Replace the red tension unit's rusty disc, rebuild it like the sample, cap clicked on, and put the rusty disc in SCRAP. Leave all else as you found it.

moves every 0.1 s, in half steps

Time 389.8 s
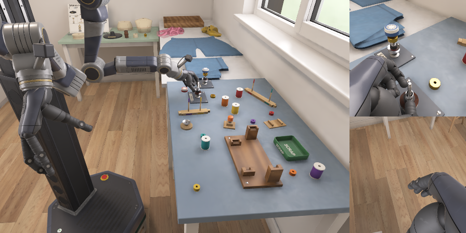C534 R442583344556583497450531419096t515488623i521606624m504606625r487607622l472604602e410582426 L528635505556581481469499405013t517472606i518433608m507456574r490460566l478461559e413597483

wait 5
L497498501
hold
hold
hold
Lt500495500i500505500
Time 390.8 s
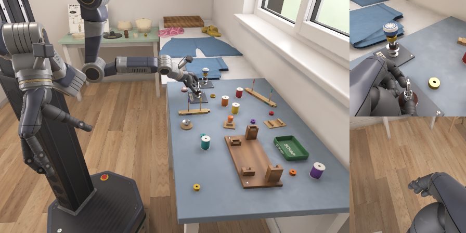C534 R442583344556583497450531419096t515488623i521606624m504606625r487607622l472604602e410582426 L529635505556581481469499405013t517472606i518433608m507456574r490460566l478461559e413597483

hold
Li500505500
Li501505500
Lt500499500i501505500
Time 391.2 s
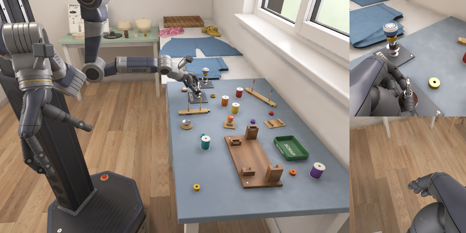C534 R442583344556583497450531419096t515488623i521606624m504606625r487607622l472604602e410582426 L529635505556581481469499405004t517467606i518440608m507456574r490460566l478461559e413597483

Lt500499500i501505500
Lt500501500i500501500
Lt500498498i500502498m500500499r500500499l501500499
Lt501495497i501504497m500500497r500500497l501500497
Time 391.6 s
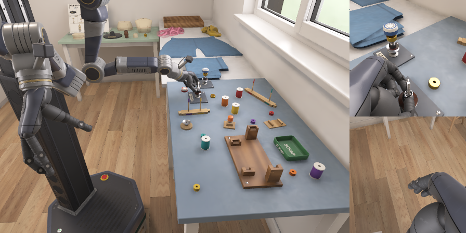C534 R442583344556583497450531419096t515488623i521606624m504606625r487607622l472604602e410582426 L529635505556581481469499405003t517467606i518442607m507456573r490460566l479461559e413597483

hold
L498494499t501495498i501505498m500500497r500500497l501500497
L498484499m500500497r500500497
L498470499t500496498m500500497r500500497l500500498
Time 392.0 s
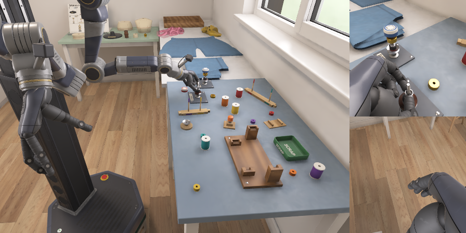C534 R442583344556583497450531419096t515488623i521606624m504606625r487607622l472604602e410582426 L529633505556581481469499405002t518466606i519442608m507456569r490460562l479461555e413597483

L499454502m500500497r500500497l500500498
L497444501
L496438500t500496498i501506497m500500497r500499497l500499498
L490448497
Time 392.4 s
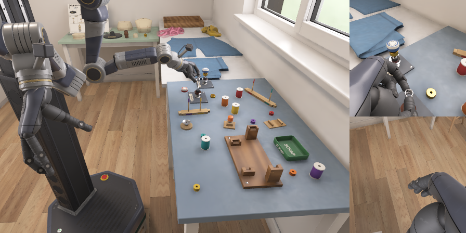C534 R442583344556583497450531419096t515488623i521606624m504606625r487607622l472604602e410582426 L528621505556581481469499405002t518466606i519442608m507456566r490460558l479460553e414597483

L482472495m500500497l500499498
L471502494m500499498r499499498l500499499
L459530492
L449554490
